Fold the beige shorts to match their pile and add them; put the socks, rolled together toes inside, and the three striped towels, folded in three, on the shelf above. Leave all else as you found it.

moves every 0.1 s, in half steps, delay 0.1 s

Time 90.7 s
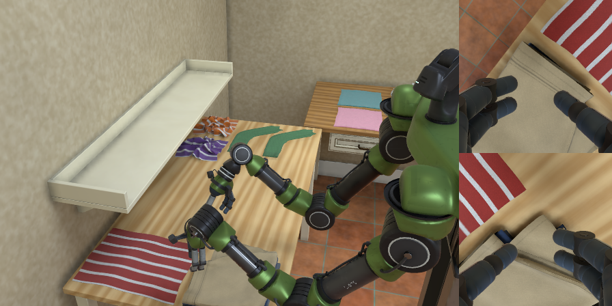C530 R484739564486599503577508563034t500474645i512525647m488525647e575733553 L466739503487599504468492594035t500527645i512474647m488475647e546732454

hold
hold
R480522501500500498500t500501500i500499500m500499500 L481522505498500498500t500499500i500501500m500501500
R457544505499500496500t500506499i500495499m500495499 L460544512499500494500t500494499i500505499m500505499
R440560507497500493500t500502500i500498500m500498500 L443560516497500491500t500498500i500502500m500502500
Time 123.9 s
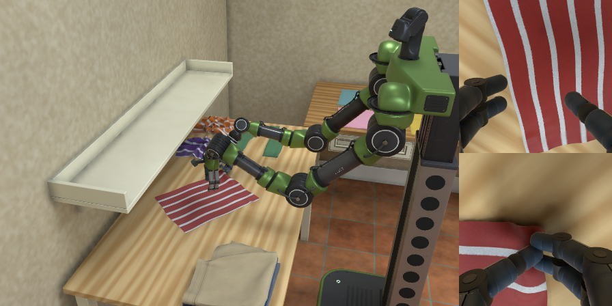C530 R489780697486599504578508562000t500498641i512504643m488503643e593732682 L474750626490599504469493595055t500537646i512465647m488465647e561729580

R491498464 L492498462 B500485500
R493498465 L493498465 B501486500
R491498464 L493498465 B501486500
R491498464 L491498464 B500486500
R493498467 L493498469 B500487500
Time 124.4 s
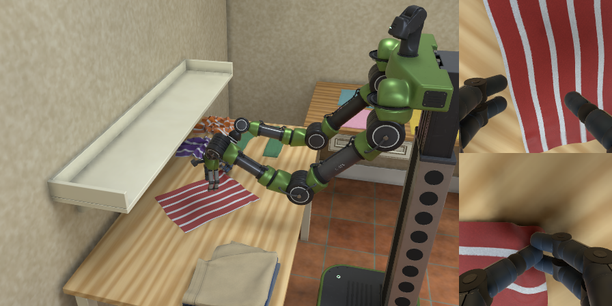C530 R488780697487599504578508562000t500498641i512504643m488503643e595732687 L474750625490599504469493595055t500537646i512465647m488465647e562730585

R494498471 L495498469 B500487500
R494498471 L494498471 B500488500
R494498473 L494498471 B500489500
R496498473 L494498473 B500489500
R496498475 L496498475 B500490500
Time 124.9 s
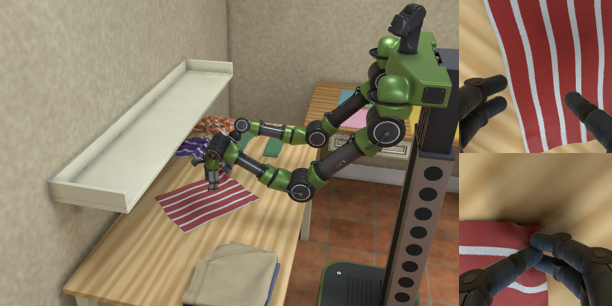C530 R488780697486599504578508562000t500498641i512504643m488503643e595731691 L474750625490599504469493595055t500537646i512465647m488465647e563729589

R497498477 L497498479 B500491500
R497498479 L497498479 B500492499
R497498481 L497498479 B500492500
R497498483 L497498483 B501493500
R498498484 L498498486 B501494500
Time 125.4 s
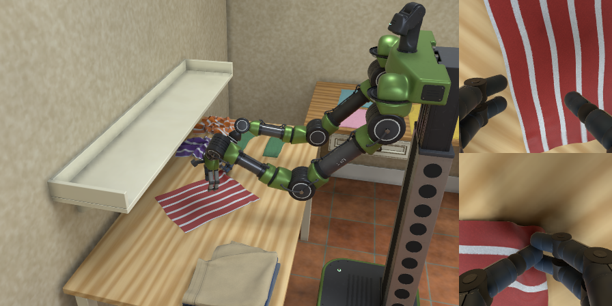C530 R488780696487599504578508562000t500498641i512504643m488503643e596731694 L474750625490599504469493595055t500537646i512465647m488465647e564729591

R498500486 L498500488 B500495500
R500498488 L500500488 B500495500
R501496492 L502498490 B500496500
R501496494 L501498494
L501498496 B500499500
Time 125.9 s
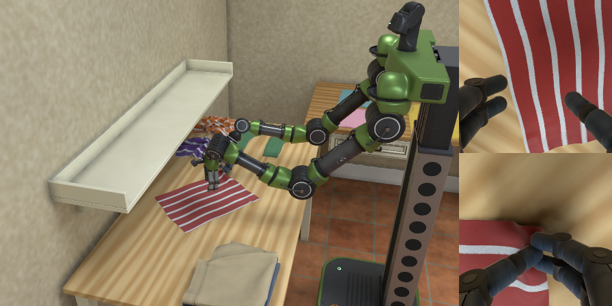C530 R488780696486599504578508562000t500498641i512504643m488503643e596730695 L474750625490599504469493595055t500537646i512465647m488465647e564729593

R501498496 L501498496
hold
hold
hold
L508500503t500499500i500501500m500501500
L528510514500496498500t500497500i500502500m500502500
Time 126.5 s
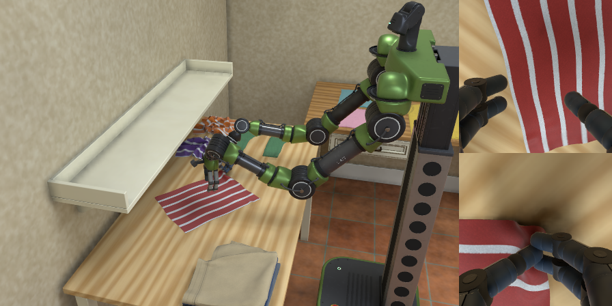C530 R488780696486599504578508562000t500498641i512504643m488503643e596730695 L474750625490599504469493595055t500537646i512465647m488465647e564729593

L554524529500490498500t500493499i500506499m500505499
L571532537499488496500t500497500i500502500m500502500
L578534542499488496500t500500499
L578534542499488496500t500502500
L578536542501486496500i500499500
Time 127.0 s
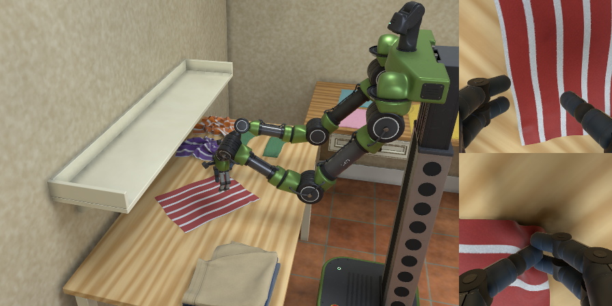C530 R488780696487599504578508562000t500498641i512504643m488503643e596730695 L486756631492600503462495592049t500533645i512468647m488467647e573736595

L577536540501486496500
L577536540499486496500
L577534540499488496500
L578534542499488496500
L577534540501488496500
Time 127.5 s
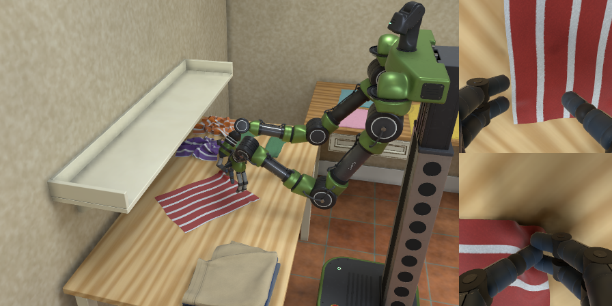C530 R488780696487599504578508562000t500498641i512504643m488503643e596730695 L505765642495600501452497588050t500534645i512467647m488467647e590746597

L575536540501488496500
L558538533499490496500
L540540528499492496500
L527540524499494494500
L521540521499494494500
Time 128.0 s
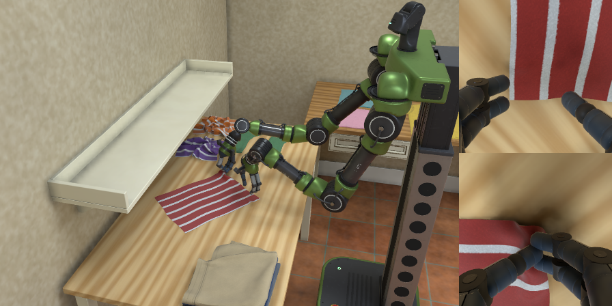C530 R488780696486599504578508562000t500498641i512504643m488503643e596730695 L516773648498600500446498584050t500534645i512467647m488467647e599749597

L514536514
L509532507
L504528501
L502524500
L502518498
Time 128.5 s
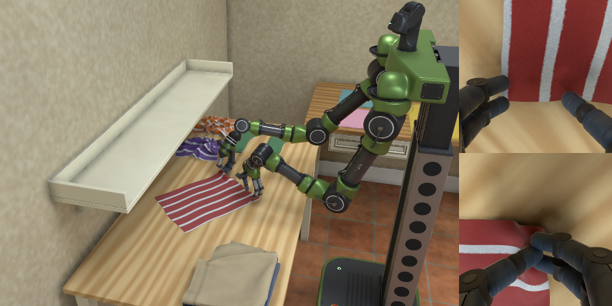C530 R488780696486599504578508562000t500498641i512504643m488503643e596730695 L518781651500600500444500583050t500534645i512467647m488467647e601750596

hold
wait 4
L500498500
L502498502
hold
L502498502
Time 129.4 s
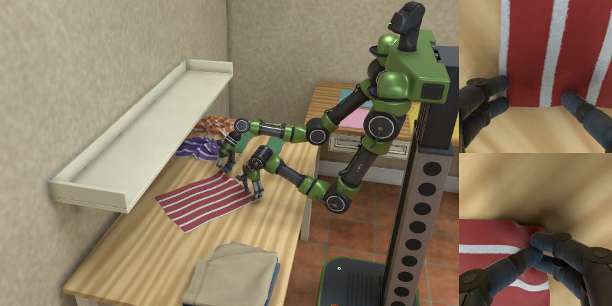C530 R488780696486599504578508562000t500498641i512504643m488503643e596730695 L518783651500600500444500583050t500534645i512467647m488467647e602750596

hold
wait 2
L502500500
L502504500
L502506500
L502508498
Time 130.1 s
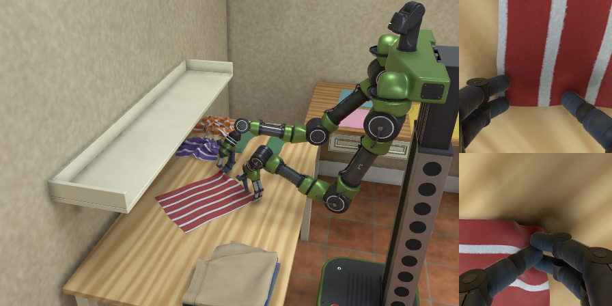C530 R488780696486599504578508562000t500498641i512504643m488503643e596730695 L518783651500600500444500583050t500534645i512467647m488467647e602750596

L502508498
L502508498
L502510500t500498500i500502500m500502500
L500508502t500491499i500507499m500507499
Lt500483496i500513498m500513498
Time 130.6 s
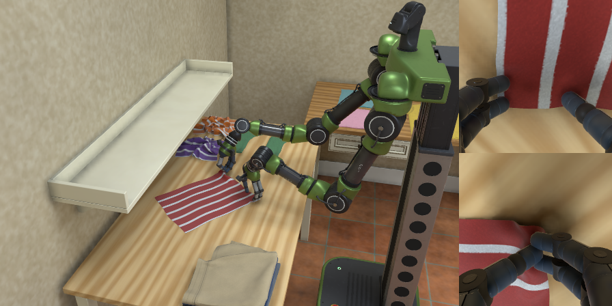C530 R489780696486599504578508562000t500498641i512504643m488503643e596730695 L518784651500600500444500583047t500532645i512469646m488469646e602750597

L499506504t500475492i500520495m500520495
L499506504t500477492i500519495m500519495
L499502504t500487496i500513497m500513497
L500500502t500495500i500505500m500505500
L500502502t500500502i500500502m500500502
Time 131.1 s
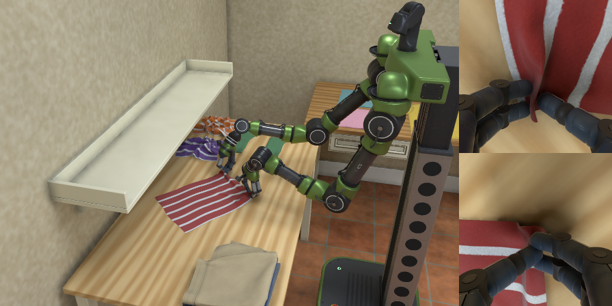C530 R488780696487599504578508562000t500498641i512504643m488504643e596730695 L518785653500600500444500583003t500510639i512490641m488490641e601750597

L500506502t500502503i500497503m500498503
L500508502t500503503i500497503m500497503
L499510504t500502502
L497510504t500503502
L497508504t500499501i500501501m500501501
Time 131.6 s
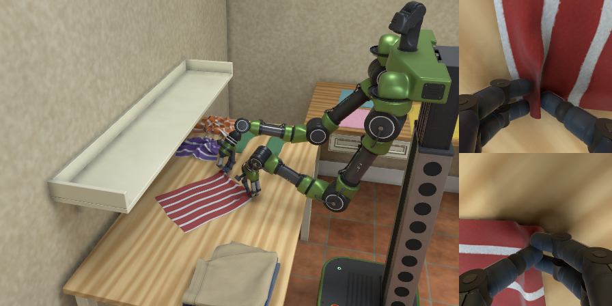C530 R489780696486599504578508562000t500498641i512504643m488504643e596730695 L517784653500600500444500583007t500512642i512488644m488488644e600749597

L497508504t500496499i500503500m500503500
L497506504t500490496i500508498m500509498
L499506504t500488494i500511496m500511496
L499504504t500485492i500512495m500513495
L499504504i500512496m500513495
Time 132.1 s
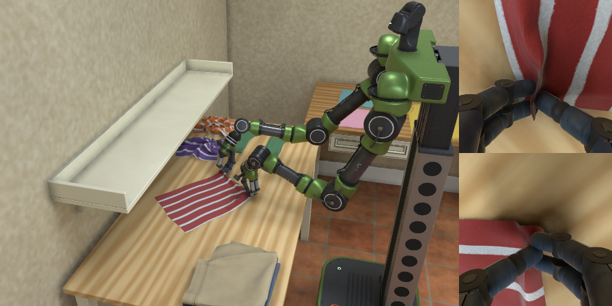C530 R488780696486599504578508562000t500498641i512504643m488504643e596730695 L516785654500600500444500583000t500507641i512493643m488492643e599749598

L499504504t500486493i500511496
L499506504t500486493i500511495
L499506504i500512495m500512495
Lt500486493
hold
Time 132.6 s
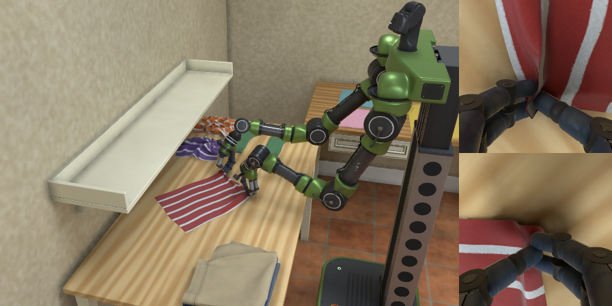C530 R488780696486599504578508562000t500498641i512504643m488504643e596730695 L515785655500600500444500583000t500506641i512493643m488494644e599749599

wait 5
R506490503500500498500 L502494498500502502500
R510480503499500496500 L502480498502506502500t500486493
R513472506499498496500 L501466496501508504500
R514468504499498496500 L499458496501508506500t500485493
R516470504499498494500 L501456496501508506500m500512494
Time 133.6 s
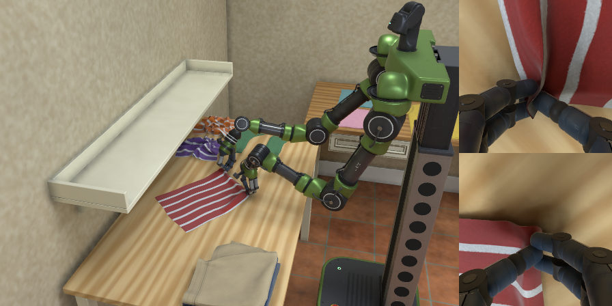C530 R490777697489599503578507563000t500498641i512504643m488504643e596730696 L515781655498600500447499585000t500506641i512493644m488494644e599749599

R516470504499500494500 L501456496501508504500t500485492i500513494m500513494
R513472506499500494500 L499458496501508504500i500514494
R513468506499500496500 L497456495501510506500
R518458503500498500500 L491452491501514508500t500485492
R524446500501498504500 L486442488500520510500
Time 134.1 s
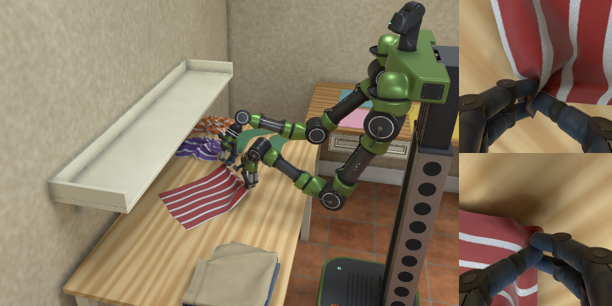C530 R492771698492600502578504563000t500498641i512504643m488504643e595730696 L515773654494600502452496587000t500505641i512493644m488494644e598748599

R529440498503500509500 L482438485500524510500
R531438499502500510500 L480436485498524510500
R531438499502500510500 L478436484498524510500m500514494
R531438499502500510500 L478436486500524512500
R529438498502500510500 L478438484500526512500
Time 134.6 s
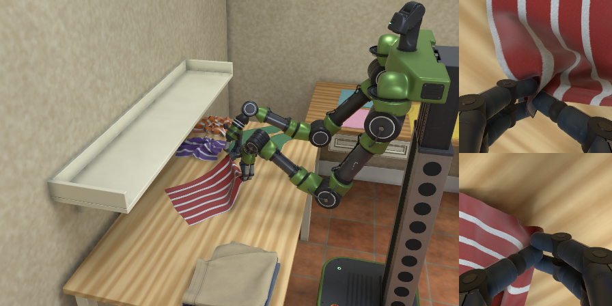C530 R498758698486599504577508563000t500498641i512504643m488503643e600734696 L510759651487599503468493594000t500505641i512493644m488494644e592746599

R529436496502500510500 L480438485500526512500t500484491
R529436494504500511500 L479436489498524512500
R528436492504500511500 L479436491498522514500
R526438492504500513500 L479436495498522514500
R524438491504500513500 L479438495498522516500
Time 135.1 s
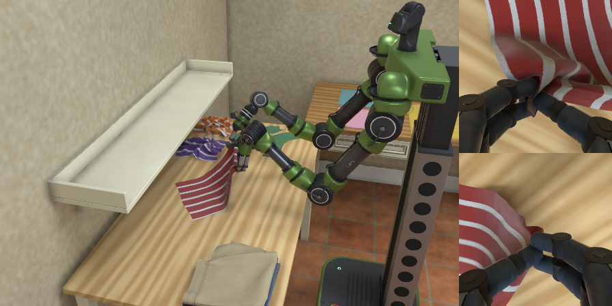C530 R504744697477597506576514564000t500498641i512504643m488503643e604736695 L505745649478597506487491599000t500505642i512494644m488494645e585742600

R524438490504500513500 L476436496498522516500
R524436490504500513500 L477436494498520516500
R526436490504500513500 L479436495498520514500
R524440491502500512500 L481440495498520514500
R517458495 L486458498498514510500
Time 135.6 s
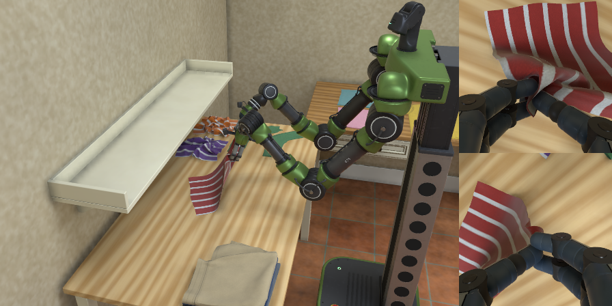C530 R508730695467594509574519564000t500498641i512504643m488503643e605738694 L499731647468594509504492600000t500505642i512494644m488494645e577737602

R509480497501500504500 Lm500514493
R504494499 Li500514494
L502498498
hold
hold
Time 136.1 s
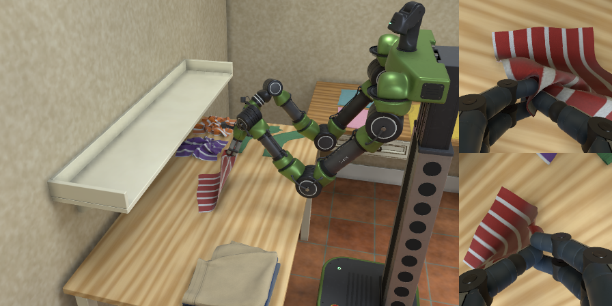C530 R510725694464593510573522564000t500498641i512504643m488503643e605738694 L497726647464593510511493599000t500505642i512494644m488494645e574735602

hold
hold
R502498502
hold
hold
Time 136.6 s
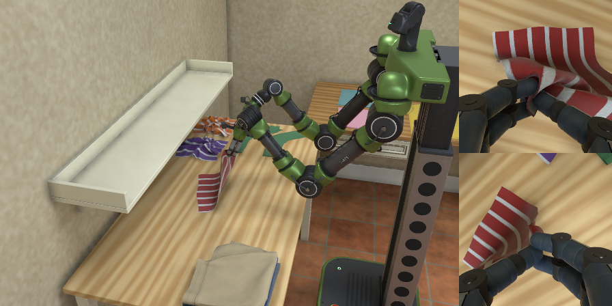C530 R510725695464593510573522564000t500498641i512504643m488503643e605738694 L497726647464593510511493599000t500505642i512494644m488494645e574735602

hold
hold
L502496500
R502490500e498490500 L502488500e498490502
R502476500e498476500 L502476500e498476500
R502460500e498460500 L502460500e500460500
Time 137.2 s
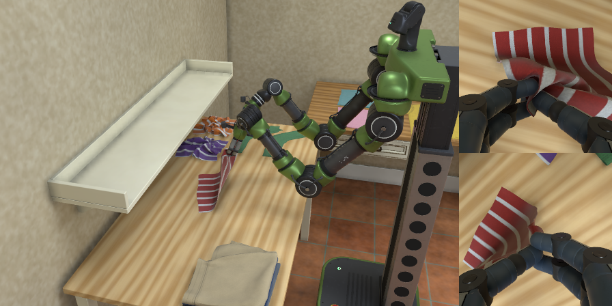C530 R510724695464593510573522564000t500498641i512504643m488503643e605736694 L497724647464593510511493599000t500505642i512494644m488494645e574733602

R504446499e496448501 L504446499e498450502
R504438499e492444501 L504438499e493444503
R502440498e494446501 L502440498i500514493e494446501
R502446500e496448501 L502446500e496448501
R502450500e498448502 L502450500e498450500
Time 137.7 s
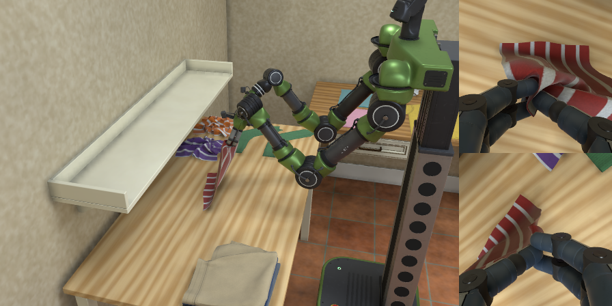C530 R510711695464593510573522564000t500498641i512504643m488503643e604725694 L497712647464593510511493599000t500505642i512494644m488494645e573722602

R502450500e498448502 L502450500e500450500
R502450500e498448500 L502450500e500450500
R502448498e498448500 L502448500e498448500
R502448498e498448500 L502448498e498448500
R502448498e498448500 L502448498e498448500
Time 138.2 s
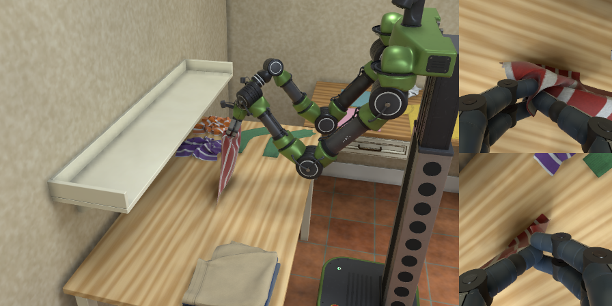C530 R510701695464593510573522564000t500498641i512504643m488503643e604716694 L497702647464593510511493599000t500505642i512494644m488494645e573713602

R504448501e498448502 L502450498e500450500
R504452501e500450500 L502452500e500450500
R504460501e506454501 L502460500e504454499
R502474500e506466501 L504474501e504466499
hold
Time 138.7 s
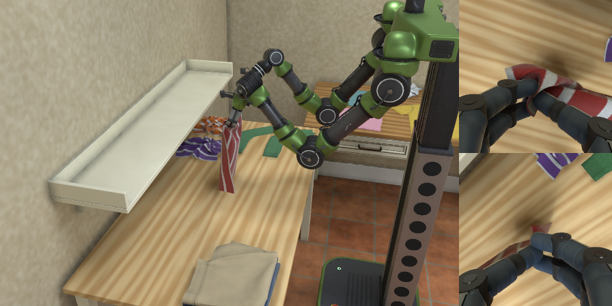C530 R510691695464593510573522564000t500498641i512504643m488503643e605703694 L497692647464593510511493599000t500506642i512494644m488494645e574701602

hold
hold
hold
hold
hold
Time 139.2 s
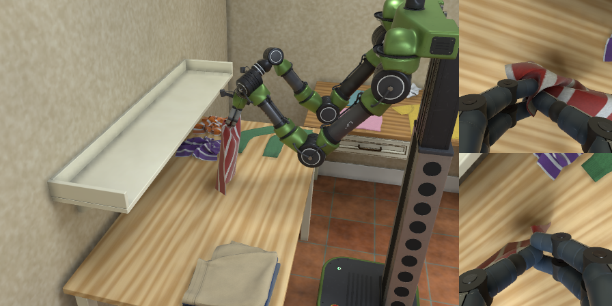C530 R510690695464593510573522564000t500498641i512504643m488503643e605703694 L497692647464593510511493599000t500505642i512494644m488494645e574700602

hold
hold
hold
hold
hold
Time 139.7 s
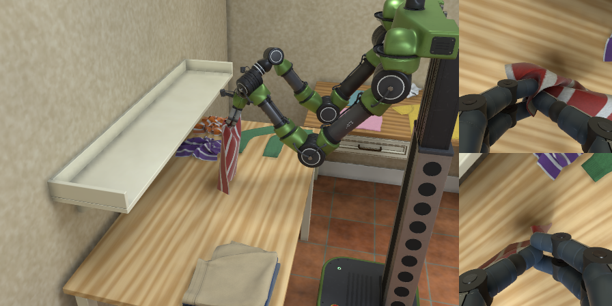C530 R510690695464593510573522564000t500498641i512504643m488503643e605703694 L497691647464593510511493599000t500505642i512494644m488494645e574700602

hold
hold
hold
hold
hold
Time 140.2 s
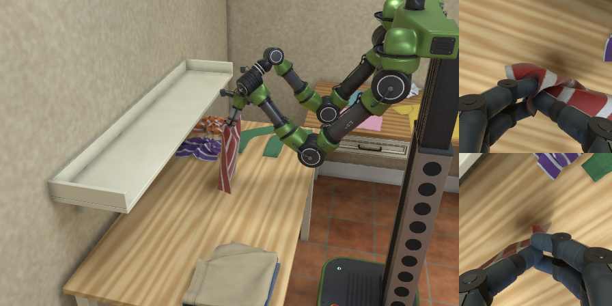C530 R510690695464593510573522564000t500498641i512504643m488503643e605703694 L497691647464593510511493599000t500505642i512494644m488494645e574700602

hold
hold
hold
hold
hold
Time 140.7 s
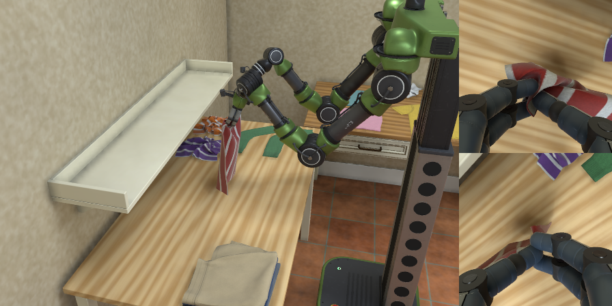C530 R510690695464593510573522564000t500498641i512504643m488503643e605703694 L497691647464593510511493599000t500505642i512494644m488494645e574700602

hold
hold
hold
hold
hold
hold
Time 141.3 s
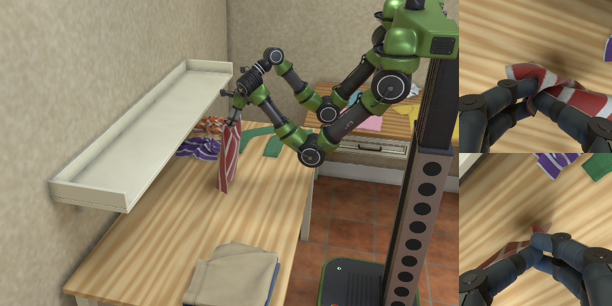C530 R510690695464593510573522564000t500498641i512504643m488503643e605703694 L497691647464593510511493599000t500505642i512494644m488494645e574700602

hold
hold
hold
hold
hold
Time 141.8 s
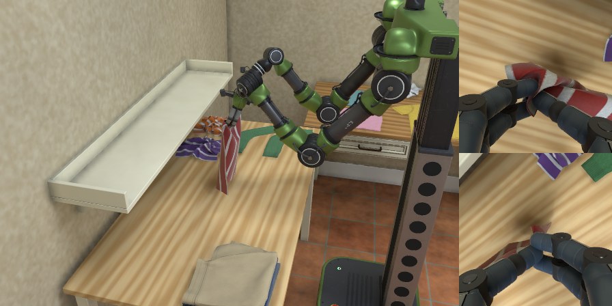C530 R510690695464593510573522564000t500498641i512504643m488503643e605703694 L497691647464593510511493599000t500505642i512494644m488494645e574700602

R491508503500498500500 L490504500498506502500
R481516507502494498500 L477510503495510503500
R472522510502492498500 L467514505495512503500
R474522510502492498500 L469516503496512501500
R497522504502494498500 L492518499496510499500
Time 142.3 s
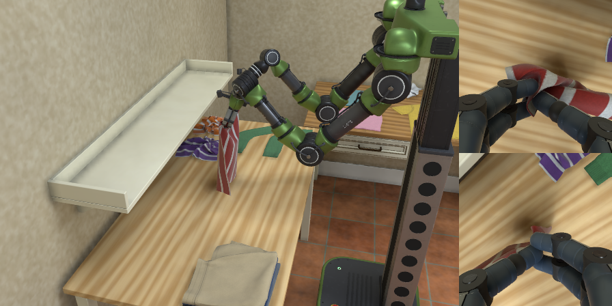C530 R506694696464593510571520567000t500498641i512504643m488503643e603701695 L492694648464593510517496598000t500506642i512494644m488494645e571698602

R523522495501496496500 L521520493
R542522488 L542522488498502498500
R547522487499498496500 L549522487499500496500
R549524487499498494500 L547522487499500494500
R544524489499496494500 L544524489499500494500
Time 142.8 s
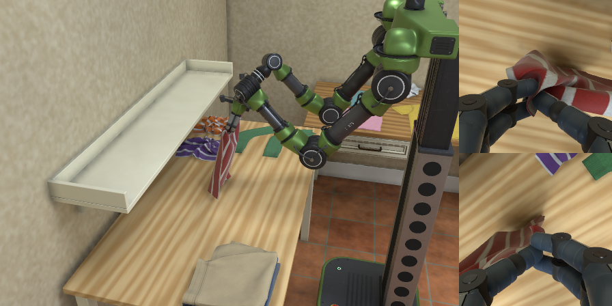C530 R513699694467594509570518569000t500498641i512504643m488503643e609705694 L499699646466594510520497598000t500506642i512494644m488494645e577702601

R544526489499496494500 L542524488499500494500
R544526489501498494500 L545526487497500493500
R547528487501498494500 L547528487
R549532487499500494500 L549532487499500496500
R549534485 L549536487499500496500
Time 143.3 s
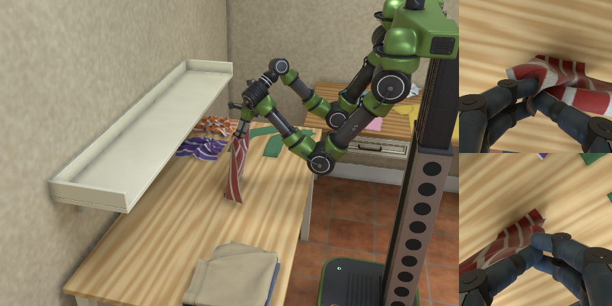C530 R523706692471595508570515570000t500498641i512504643m488503643e617710692 L509705643470595508520498598000t500506642i512494644m488494645e585708598

R547536487499500496500 L547536487499500494500
R547536487499500494500 L547536487
R547536487499500494500 L547536487499500494500
R547536487499500494500 L547536485
R547536487499500496500 L547536485497500495500
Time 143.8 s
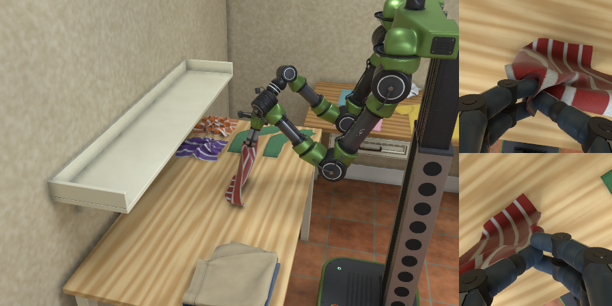C530 R532713689474596508570513570000t500498641i512504643m488503643e626714691 L518713641474596508520497598000t500506642i512494644m488494645e592712595

R549536487499500496500 L549536487497500495500
R549536487499500496500 L549536487497500493500
R547538487499500496500 L549536487
R547538487499500496500 L547536487499500494500
R547536487499500494500 L547538487
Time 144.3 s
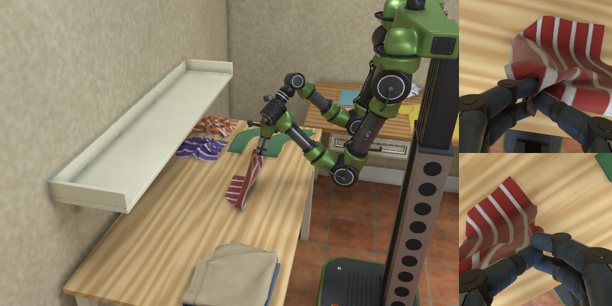C530 R542722686478597507571512570000t500498641i512504643m488503643e637717690 L528722638477597506519498598000t500506642i512494644m488494645e603716592

R547536487 L547536487499500496500
R544536489499500496500 L545536487499500496500
R544538489499500496500 L542536488
R542536488 L542536488499500496500
R542536488498500498500 L542538488
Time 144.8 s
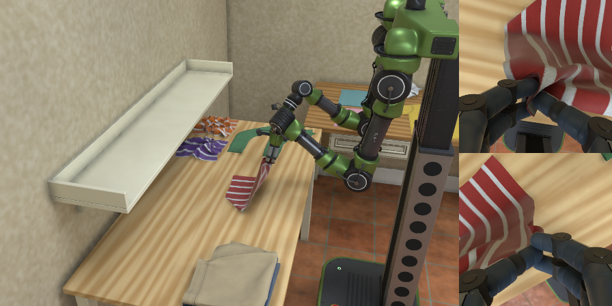C530 R552730683481598506571510570000t500498641i512504643m488503643e649719688 L538730635480598505519498598000t500506642i512494644m488494645e614719587

R542536488498500498500 L542536488
R542536488499500496500 L542536488498500498500
R542536488 L542536488
R542536488 L540538488499500496500
R542538488498500498500 L540538488
